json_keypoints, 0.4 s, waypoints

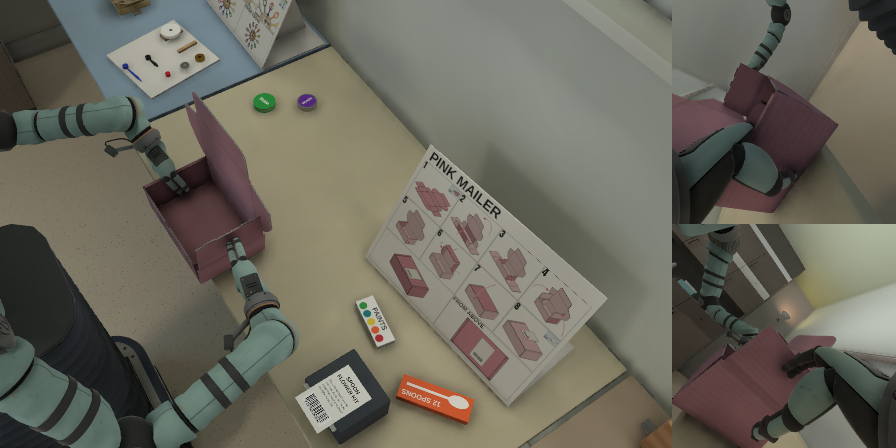R 478 -184 108, 16 75 -64, 13 63 76, 71, tips 13 -2 105, 17 81 106, 3 81 106. L 475 116 21, 26 -20 -95, -5 98 -22, 5, tips 11 -32 103, 18 -49 104, 3 -50 105. Base. Camera 289 -826 1207, 30 47 -83, 84 -54 0
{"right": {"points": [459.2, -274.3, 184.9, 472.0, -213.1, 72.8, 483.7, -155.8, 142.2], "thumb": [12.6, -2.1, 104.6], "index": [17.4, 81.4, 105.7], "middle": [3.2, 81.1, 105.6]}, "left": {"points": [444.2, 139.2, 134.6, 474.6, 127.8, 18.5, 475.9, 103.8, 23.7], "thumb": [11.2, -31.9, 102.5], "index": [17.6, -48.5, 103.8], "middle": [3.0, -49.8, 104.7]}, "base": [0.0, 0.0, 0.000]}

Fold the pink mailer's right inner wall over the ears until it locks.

{"right": {"points": [469.9, -222.1, 178.2, 476.9, -160.6, 65.2, 483.6, -100.9, 136.9], "thumb": [12.5, -0.6, 104.6], "index": [17.4, 82.7, 105.2], "middle": [3.2, 80.3, 105.6]}, "left": {"points": [443.3, 138.7, 122.0, 474.9, 125.6, 6.6, 475.8, 106.0, 10.7], "thumb": [14.3, -44.1, 98.0], "index": [17.2, -41.5, 101.1], "middle": [3.2, -44.8, 102.2]}}
